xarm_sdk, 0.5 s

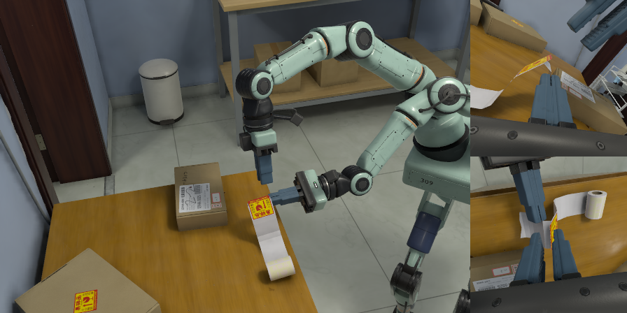R 446 -408 168, 18 21 -96, 62 73 27, 16. L 433 -393 93, 76 -65 0, -61 -71 35, 0. Camera 1183 48 875, -65 -47 -60, -55 83 -6
right.set_servo_cartesian([445.9, -407.7, 168.2, 164.2, 0.2, 139.4])
right.set_gripper_position(140)
left.set_servo_cartesian([433.1, -393.3, 92.8, 89.5, -69.5, 49.8])
left.set_gripper_position(1)

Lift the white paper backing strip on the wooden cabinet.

right.set_servo_cartesian([445.8, -407.8, 168.5, 164.2, 0.2, 139.5])
left.set_servo_cartesian([441.1, -383.8, 93.9, -90.4, -80.2, 229.7])
left.set_gripper_position(0)
